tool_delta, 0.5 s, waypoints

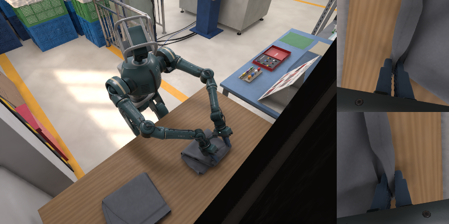R 238 1111 544, 51 78 -37, 57 -63 -54, 8. L 333 1103 645, 39 77 -51, -55 64 54, 6. Base. Camera 1945, -4 76 65, 100 5 0

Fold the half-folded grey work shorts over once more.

R500502505505500500498 L499496504496500500522 B500500500
